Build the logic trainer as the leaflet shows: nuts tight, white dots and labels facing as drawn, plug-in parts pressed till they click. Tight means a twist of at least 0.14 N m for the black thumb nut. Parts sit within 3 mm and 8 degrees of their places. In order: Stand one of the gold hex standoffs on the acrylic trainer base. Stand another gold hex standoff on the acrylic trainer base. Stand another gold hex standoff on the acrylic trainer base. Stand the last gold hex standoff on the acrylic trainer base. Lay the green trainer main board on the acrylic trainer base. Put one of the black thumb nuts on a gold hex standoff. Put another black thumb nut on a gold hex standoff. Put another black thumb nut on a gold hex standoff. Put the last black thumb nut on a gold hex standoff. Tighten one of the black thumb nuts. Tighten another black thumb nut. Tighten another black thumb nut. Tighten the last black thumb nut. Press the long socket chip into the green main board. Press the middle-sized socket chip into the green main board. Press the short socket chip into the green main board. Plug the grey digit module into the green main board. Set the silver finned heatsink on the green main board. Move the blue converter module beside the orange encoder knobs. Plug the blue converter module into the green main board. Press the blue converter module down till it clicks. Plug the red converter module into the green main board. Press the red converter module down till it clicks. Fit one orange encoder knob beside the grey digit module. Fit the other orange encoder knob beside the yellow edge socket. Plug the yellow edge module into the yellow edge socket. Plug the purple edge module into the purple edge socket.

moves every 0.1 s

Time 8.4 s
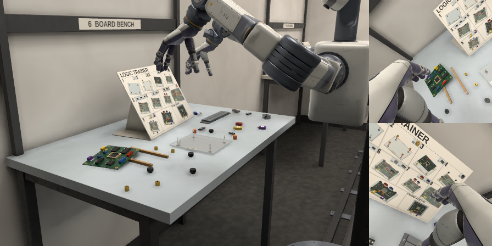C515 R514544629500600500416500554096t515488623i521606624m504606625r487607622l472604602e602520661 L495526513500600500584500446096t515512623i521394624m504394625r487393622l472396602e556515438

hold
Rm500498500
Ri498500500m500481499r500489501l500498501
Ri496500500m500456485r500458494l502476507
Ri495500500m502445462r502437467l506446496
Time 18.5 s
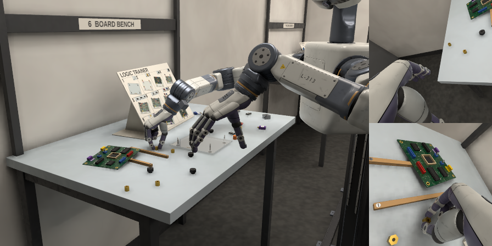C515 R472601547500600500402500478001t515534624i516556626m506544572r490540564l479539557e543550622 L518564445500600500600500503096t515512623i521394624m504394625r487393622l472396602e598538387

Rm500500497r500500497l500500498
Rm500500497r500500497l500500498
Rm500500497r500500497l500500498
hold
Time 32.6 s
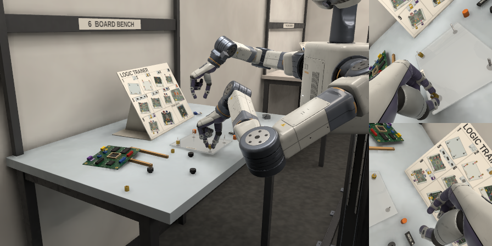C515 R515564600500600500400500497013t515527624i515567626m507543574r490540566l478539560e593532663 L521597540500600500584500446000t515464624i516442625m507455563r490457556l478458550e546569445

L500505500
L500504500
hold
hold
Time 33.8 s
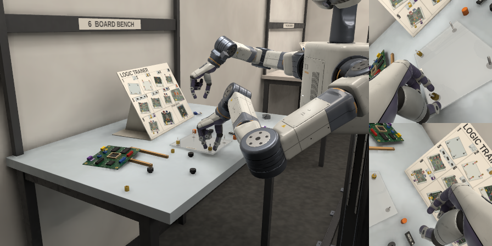C515 R515564600500600500400500497013t515527624i515567626m507543574r490540566l478539560e593532663 L521598540500600500584500446013t515473624i515434626m507455565r490459559l478460553e546570445

Lm500500505
R498502496i500499500 L500494500m499499504r500500504l500500502
R495504488 L500483498m499500502r500500502l500500502e495489499
R490509476500501500500 L499473489500498501500m500500502r500500502e494484493
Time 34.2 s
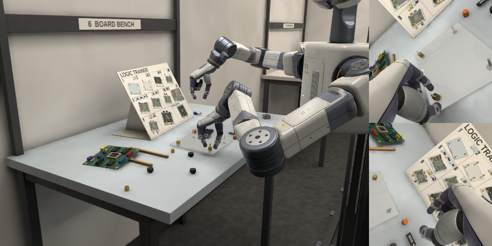C515 R514565598500600500400500497013t515527624i515567626m507543574r490540566l478539560e590532663 L521595540500600500584500446014t515473624i515433626m506456571r490459564l478460557e545568445

R486513465500502500500 L498468474500495500500m500500502e498483482
R483516458501503500500 L498470460500492500500m500500502r500500501l500500502e504485470
R481516454500504500500 L498474449500491500500
R481517453500505500500 L498481444500490500500m500500501
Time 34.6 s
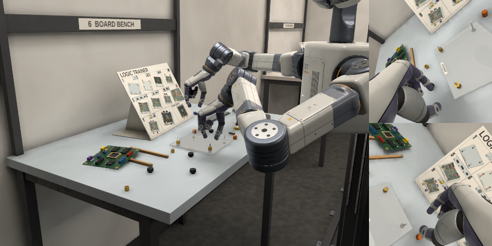C515 R508570583500600500400500501013t515527624i515566626m507543574r490540566l478539560e572535655 L521583526499600501589501455014t515473624i515433626m506456573r490459566l478461559e547562434

R481517453500505500500e451507466 L498485443500489499500m500500501l501500501
R481517454500504501500e455508462 L498486444500489499500
R481517454500504501500e458510459 L498486443499489500500
R482518453500504500500e462511459 L498486443499489500500
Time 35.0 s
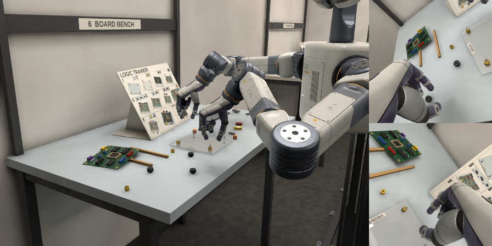C515 R500578563500600500400500508013t515527624i515566626m507543574r490540566l478539560e554539640 L520577502499600501595501469014t515473624i515433626m506456574r490459566l479461560e557557416

R482518454500504500500 L498487443500489500500
R482519456500504500500 L497487443500489500500
R483521458500504501500 L497487442499489499500
R487521467500503501500 L498487443499490499500
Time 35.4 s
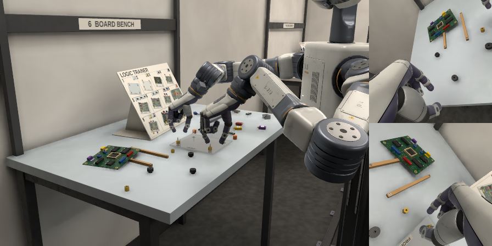C515 R493585545500600500401500513013t515527624i515566626m507543574r490540566l478539560e542543622 L519572479500600500599500484014t515473624i515433626m506456574r490459566l479461560e571551401

R492521480 L498486444500490500500
R496516491500501500500 L498486444500490500500e544477473
R499508497 L498487447500491500500
L498489453500493500500
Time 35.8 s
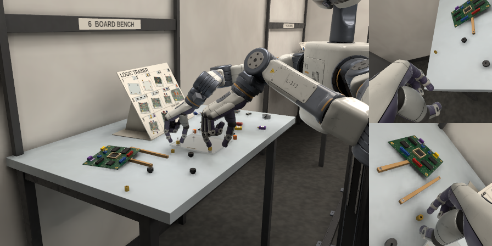C515 R491592539500600500401500515013t515527624i515566626m507543574r490540566l478539560e539546616 L519566456500600500600500498014t515473624i515433626m506456574r490459566l479461560e589543390

L499491463500496500500
L499494476500497500500
L499497489
hold
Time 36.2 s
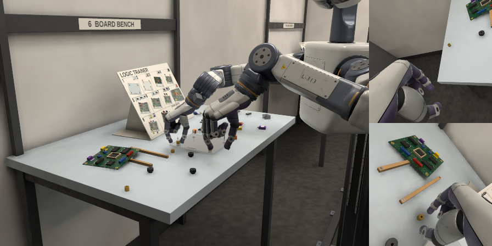C515 R491592539500600500401500515013t515527624i515566626m507543574r490540566l478539560e539547616 L518564445500600501600500502014t515473624i515433626m506456574r490459566l479461560e598539386

hold
hold
R496504501500503500500
R492509501500506500500
R491514501500506500500
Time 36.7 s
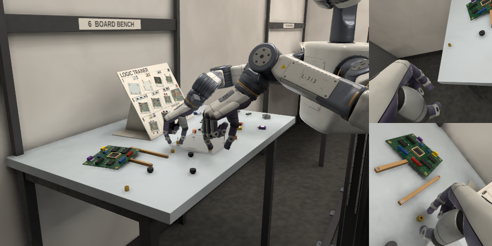C515 R489594540500600500402500519013t515527624i515566626m507543574r490540566l478539560e539547615 L518564445500600500600500503014t515473624i515433626m506456574r490459566l479461560e598539387

R494515500500504500500
R497515500
R499514500
R500510501
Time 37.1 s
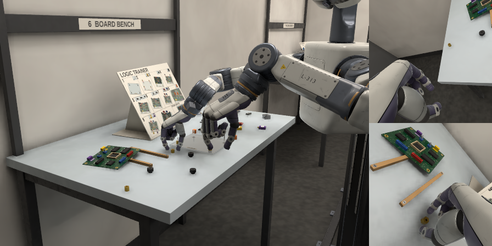C515 R488600540500600500403500523013t515527624i515566626m507543574r490540566l478539560e539550614 L518564445500600500600500503014t515473624i515433626m506456574r490459566l479461560e598539387

hold
hold
hold
Rt499505500i500494500
hold
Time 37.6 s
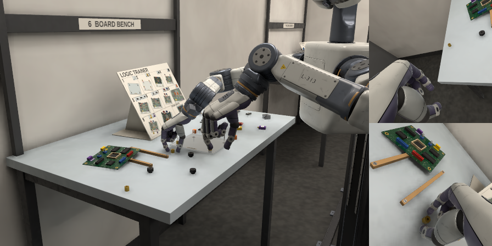C515 R488601540500600500403500522009t515529624i515564626m507543574r490540566l478539560e539551614 L518564445500600500600500503014t515473624i515433626m506456574r490459566l479461560e598539387

Rt500505500i501493500
Rt500505500i501493500
Rt500504500i501493500
Rt500504500i501493499
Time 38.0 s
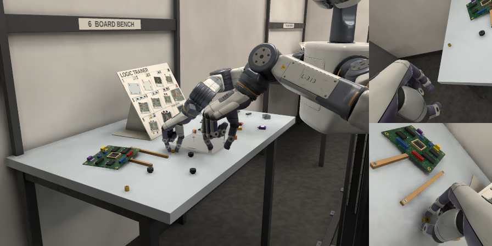C515 R488600540500600500403500522002t515533625i516558627m507543574r490540566l478539560e539550614 L518564445500600500600500503014t515473624i515433626m506456574r490459566l479461560e598539387

Rt501503499
Rt501508497i501492496m500500498r500500498l501501498
Rt502512496i502488495m500500497r500500497
Rt501513496m500500497l501501497
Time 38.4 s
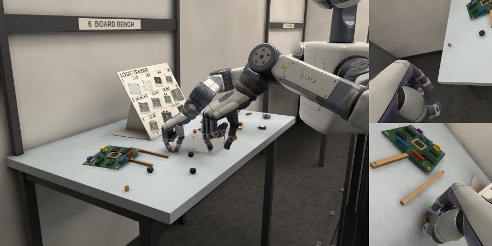C515 R488601540500600500403500522001t515534624i516556626m507544572r490540564l479540558e539551614 L518564445500600500600500503014t515473624i515433626m506456574r490459566l479461560e598539387

Rt501512496m500500497r500500497
Rm500500497r500500497l500500498
Rm500500497r500500497l500500498
hold
Rt501511497m500500497r500500497l500501498
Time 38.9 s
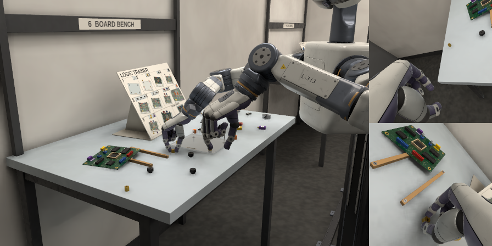C515 R488601540500600500403500522001t515534624i517556626m507544568r490540560l479540555e539551614 L518564445500600500600500503014t515473624i515433626m506456574r490459566l479461560e598539387

R500498500
R500490500m500500497r500501497l500501498
R501480501500498500500
R504470509500493500500t502511497m500501497l500501498
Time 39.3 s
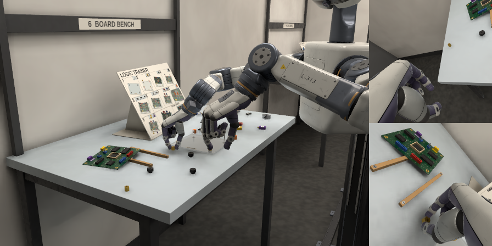C515 R488597540500600500402500521001t515534624i517556626m507544565r490541557l478541552e539549614 L518564445500600500600500503014t515473624i515433626m506456574r490459566l479461560e598539387

R509466520500488500500r499501499
R515471533500485500500
R519481541500483500500
R521491545500482500500r500502499
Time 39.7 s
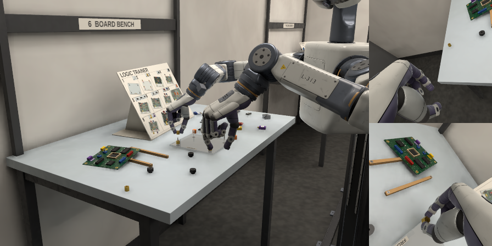C515 R493585552500600500400500502001t515534624i517556626m507545563r490542556l478542551e546542630 L518564445500600501600500502014t515473624i515433626m506456574r490459566l479461560e598539387

R521496545500481500500
R521500545500481499500
R521502546500481499500
R521505545500483499500
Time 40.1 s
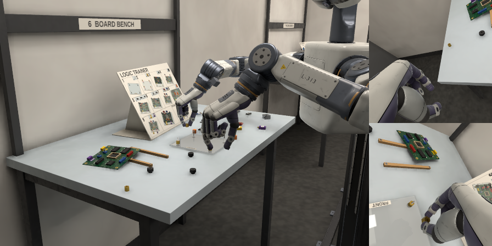C515 R501585570500600501403500475001t515534624i517556626m507545563r490543555l478542551e565539650 L518564445500600501600500503014t515473624i515433626m506456574r490459566l479461560e598539386

R519508541499485500500
R513514529499489500500
R507517517500493500500
R503513506
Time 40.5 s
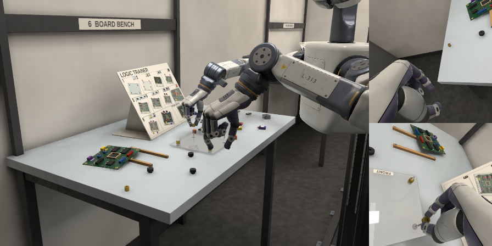C515 R507590583500600500408500460001t515534624i517556626m507545563r490543555l478542551e580538659 L519564445500600501600500503014t515473624i515433626m506456574r490459566l479461560e598539387

hold
hold
hold
R500501500
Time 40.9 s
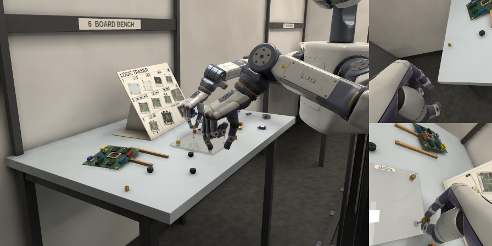C515 R507591583500600500409500459001t515534624i517556626m507545563r490543555l478542551e581539659 L518564445500600500600500503014t515473624i515433626m506456574r490459566l479461560e598539387

R499502500
R500504500
R500505500
R500506500
